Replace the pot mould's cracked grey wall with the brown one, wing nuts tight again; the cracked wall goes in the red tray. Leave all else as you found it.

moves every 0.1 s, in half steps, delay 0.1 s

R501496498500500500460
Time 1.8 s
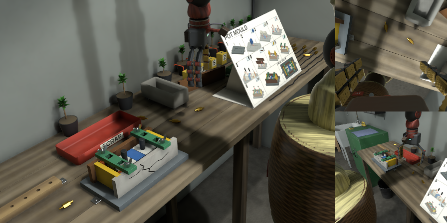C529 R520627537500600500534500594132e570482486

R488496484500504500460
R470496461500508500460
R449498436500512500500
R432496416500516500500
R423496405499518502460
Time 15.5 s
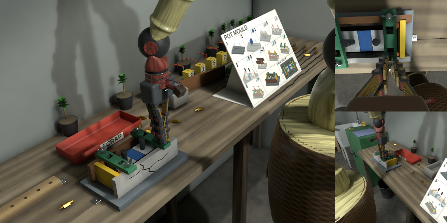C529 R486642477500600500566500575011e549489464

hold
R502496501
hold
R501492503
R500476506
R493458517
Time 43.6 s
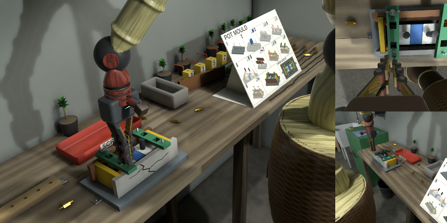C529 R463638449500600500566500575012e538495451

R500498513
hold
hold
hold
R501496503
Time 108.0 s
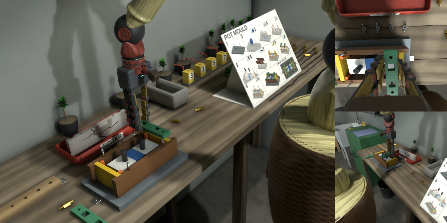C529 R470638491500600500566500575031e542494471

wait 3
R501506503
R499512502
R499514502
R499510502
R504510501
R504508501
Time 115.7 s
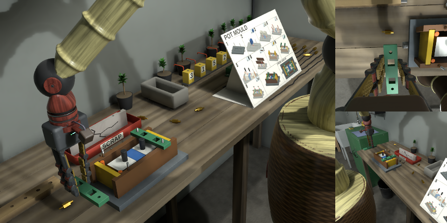C529 R436635431499600500566500575031e523506443

R540474599
R542488606
R543498604
R539500596
R532508573
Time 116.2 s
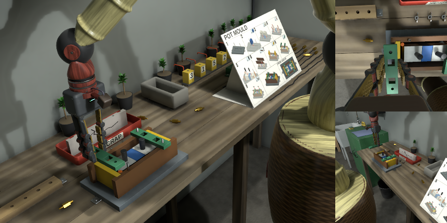C529 R446633457499600500566501575031e530499455

R522518549
R512520523
R504514508
R500506500
R502502501
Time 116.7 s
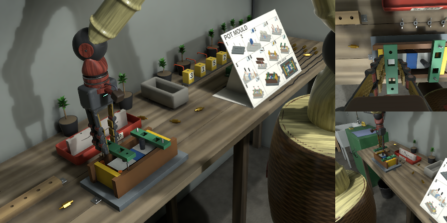C529 R449638463500600500566500575031e530501458

hold
hold
hold
hold
R502504501
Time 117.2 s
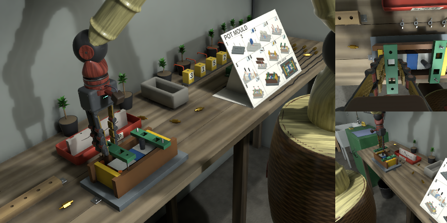C529 R449638463500600500566500575031e530501458

R502512501
R502516501
R502512501
R504510501
R504508501
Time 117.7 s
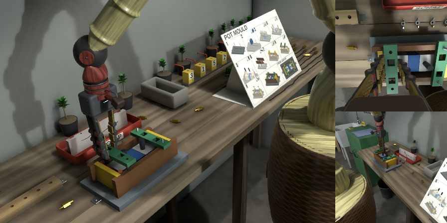C529 R449642463500600500566500575031e528503458

hold
R502498501
hold
hold
R502506501
R502516501
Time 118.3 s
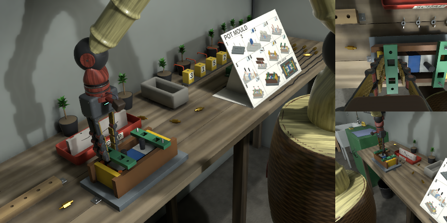C529 R449644463500600500566500575031e527503458

R504522501
R504520501500500500515
R504520501
R504518501497500497500
R504516501
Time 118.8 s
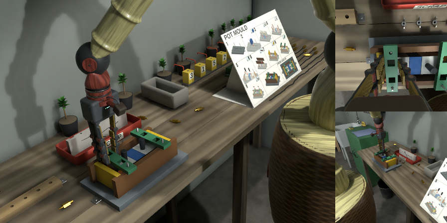C529 R449648463500600500566500575034e525506458

hold
hold
hold
hold
hold
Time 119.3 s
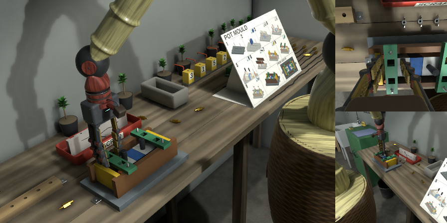C529 R449647463500600500566500575046e525506458

hold
R502474501
R501450504500500500480
R490436524
R483444549
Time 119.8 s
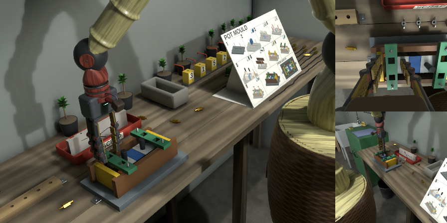C529 R448638466500600500566500575044e528502459

R470466575
R461490592
R460512594
R464528583
R479554552
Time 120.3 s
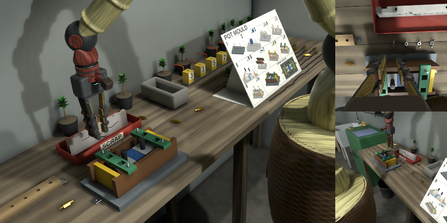C529 R438639486501600499566500575026e522508469

R493576523
R503576503
R503558499
R504530499
hold
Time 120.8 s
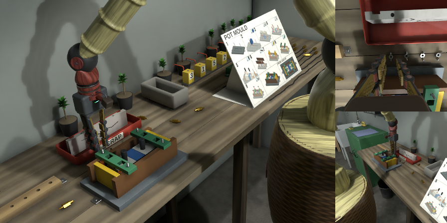C529 R437655489500600500566500575026e516518471

hold
hold
R502514501499504502500
R499532502500506500500
R502540501500506500500
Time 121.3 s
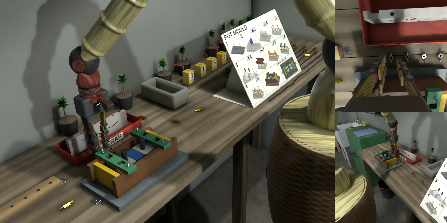C529 R437658489500600500568500574026e515520472

R500534500
R502528501
R504526501
R504514501
hold
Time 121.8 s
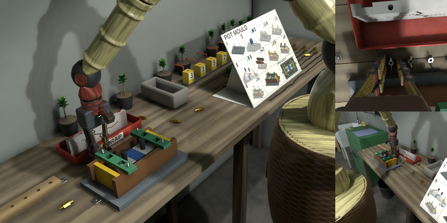C529 R437667489500600500569500573026e512525472

hold
R504496501500500500474
hold
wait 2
R502496501
hold
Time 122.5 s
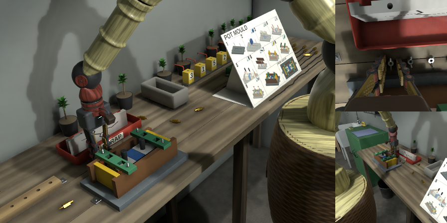C529 R437667489500600500569500573021e512525472

hold
hold
hold
hold
hold
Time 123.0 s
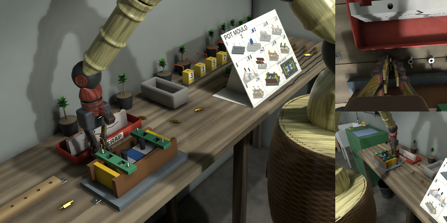C529 R437666489500600500569500573011e512525472

hold
R502466501
R502434501
R501400503
R506390500
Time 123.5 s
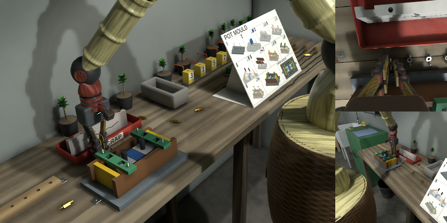C529 R437656489499600500569500573011e516518471

R507384492
R510394476
R518430443500496500500
R529470413501494498500
R533498410501494498500
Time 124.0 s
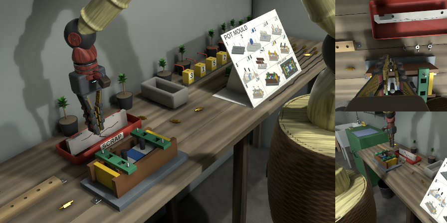C529 R440635481499600500567500574011e526504464

R524506430
R516512463
R507514490
R503510503
R501504503
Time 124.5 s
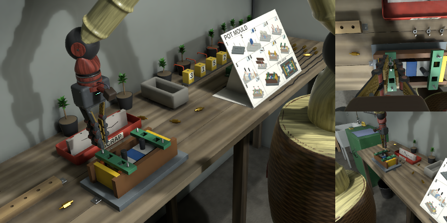C529 R444639468500600500566500575011e526504460

hold
hold
R504496501
hold
R503498503
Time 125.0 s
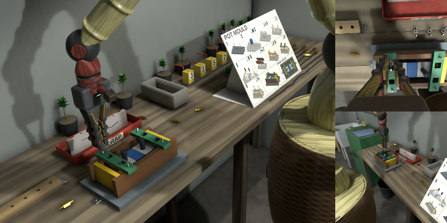C529 R444639468500600500566500575011e526504460

R502504501
R502508501
R502510501
R501508503
R504508501
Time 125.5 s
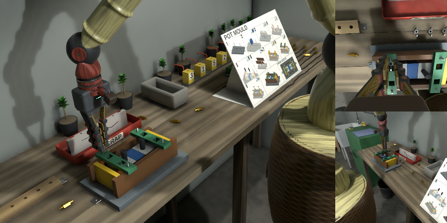C529 R443641468500600500566500575011e525505460

R504506501
R502502501
hold
hold
hold
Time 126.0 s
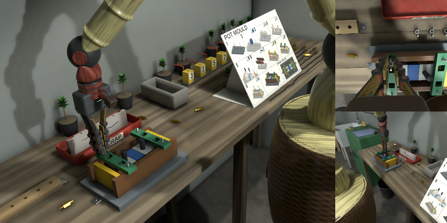C529 R443643468500600500566500575011e524506460

R504500501
R504504501500506500500
R504502501500544500500
R504502501500586500500
R502502501497610501500
R502502501499610502511
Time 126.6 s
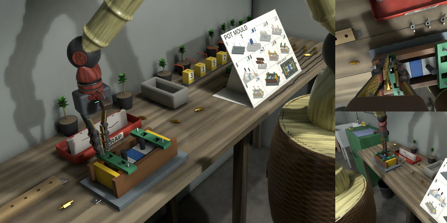C529 R443643468500600500594500535011e524506460

R502502501500572500500
R502502501500530500500
hold
Re489500501
hold
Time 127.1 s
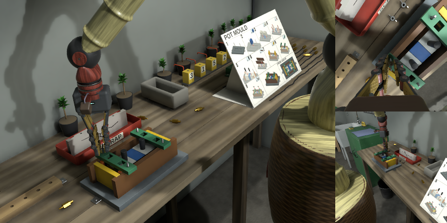C529 R443644468500600500600500503021e523507460

R504490501
R504474501500496500500
R499460502500488500478
R491464503500454500500
R484480505500418500500
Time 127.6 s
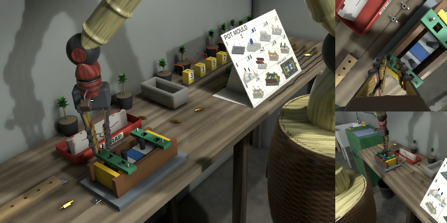C529 R443638468500600500599500517022e525504460

R477494505500398500500
R477498505500394500500
R477500505500394500500
R482504505500402500500
R489516503500436500500
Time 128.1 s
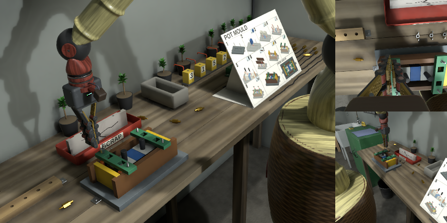C529 R436639470500600500547500588000e521508461

R499526504500472500500
R510522522
R519506540
R536496532
R551494512
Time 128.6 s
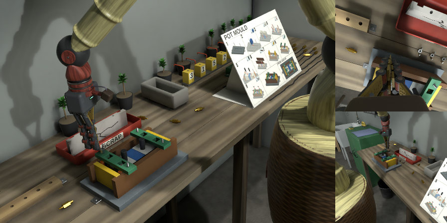C529 R439643475500600500536500593000e521509464

R557496491
R559498479500500500500
R551496472
R540498466
R513496460
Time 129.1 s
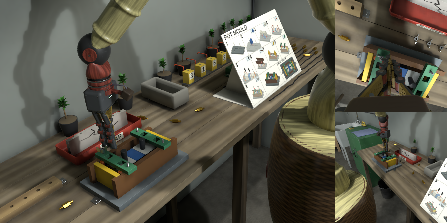C529 R451643470499600500536500593000e529502461

R488498457
R464498461
R453498475
R447496496
R451494516
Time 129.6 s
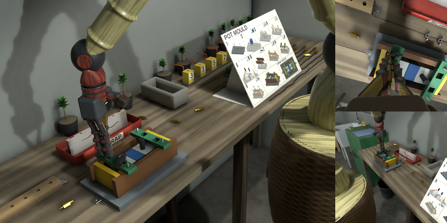C529 R444643462500600500536500593000e523506457

R460496536
R470494547
R490496553
R509496551
R531496535
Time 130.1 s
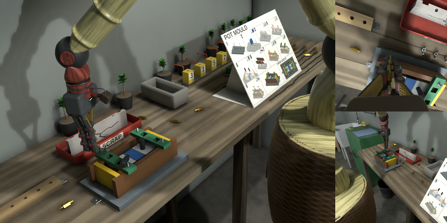C529 R436643473500600500536500593000e520510463

R549496517
R558498497
R560496483
R555496473
R543496470
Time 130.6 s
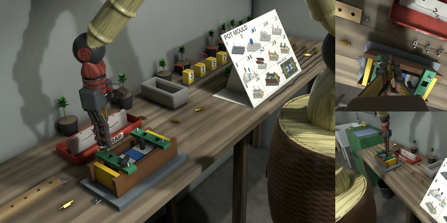C529 R449643472499600500536500593000e528503462

R520498462
R499500456
R491500468
R496498486
hold
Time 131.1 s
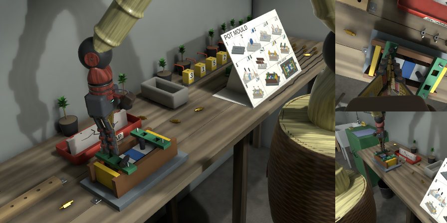C529 R450643464500600500536500593000e528503458

hold
hold
hold
R480496490
R459496483
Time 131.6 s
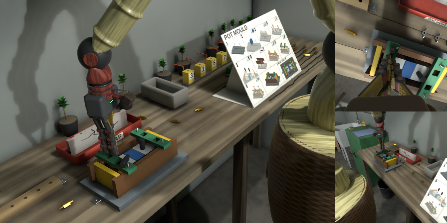C529 R450643464500600500536500593000e527503458

R446496491
R447496509
R457496530
R467494544
R486496552
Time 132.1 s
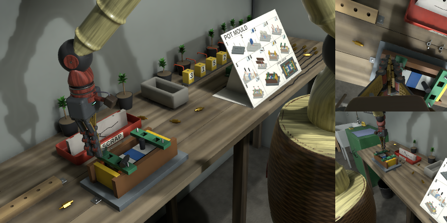C529 R437643467500600500536500593000e520509460

R505498552
R525496539
R543496524
R556496503
R559496487
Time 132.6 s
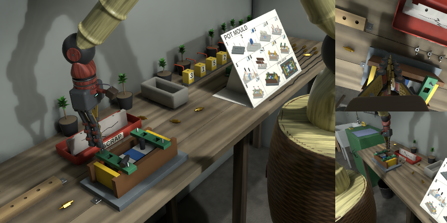C529 R443643475499600500536501593000e524506464

R558498476
R549498471
R524496464
R502496454
R476498457
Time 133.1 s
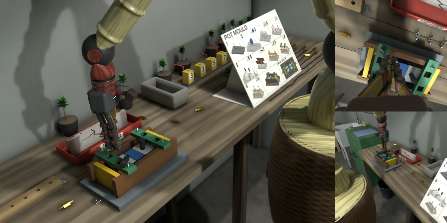C529 R452643468499600500536500593000e529502460

R460498467
R450496486
R448496507
R456496526
R465496539
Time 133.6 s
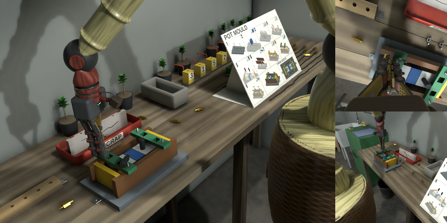C529 R439643464500600500536500593000e522508459

R481496548
R496496551
R520496544
R538496531
R553498510
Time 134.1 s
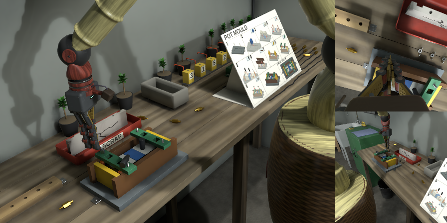C529 R438643474500600500536501593000e522508464

R555496490
R559498479
R552496474
R532496464
R508496454
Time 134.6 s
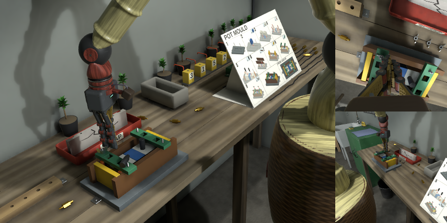C529 R451643471499600500536500593000e529502461

R483498455
R463498463
R451496483
R448496500
R454496519
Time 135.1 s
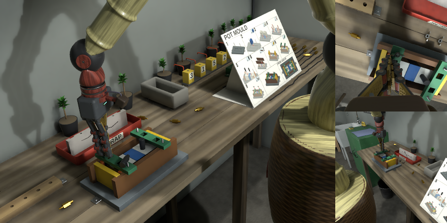C529 R444643462500600500536500593000e523507458

R463494530499500502526
R485480527
R510468516
R533472508
R541486509
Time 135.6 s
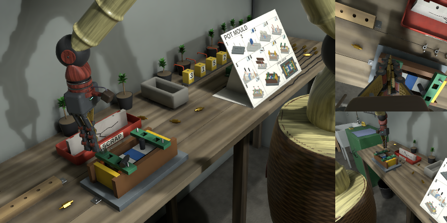C529 R440639467500600500536500593003e524505460

R529496507
hold
R502498501
hold
hold
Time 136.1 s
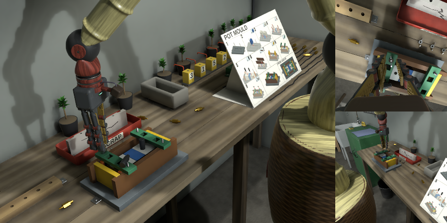C529 R443639468500600500536500593026e526504460

hold
hold
R504508501
R503518503
R503524503
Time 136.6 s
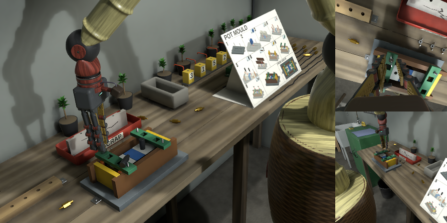C529 R444641468500600500536500593026e525505460

R501518503
R504510501
hold
hold
R502496501500500500474
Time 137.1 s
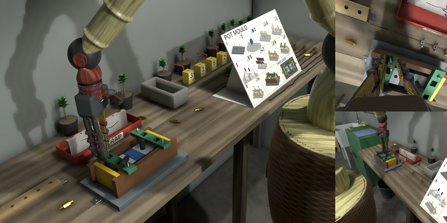C529 R444644468500600500536500593026e524506461

hold
hold
hold
hold
hold
